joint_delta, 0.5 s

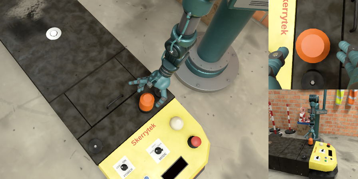R joints -49 85 100 0 -37 90, 410 455 415, 35 41 -84, 76 -65 0, 90, tips 0 -55 145, 35 102 129, 12 53 147, -12 53 147, -35 99 132. Camera 482 829 1350, 0 -40 -92, -100 -6 3

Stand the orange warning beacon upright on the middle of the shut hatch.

R500552428500519500496t500501500i500501500m500497500r500497500l500504497
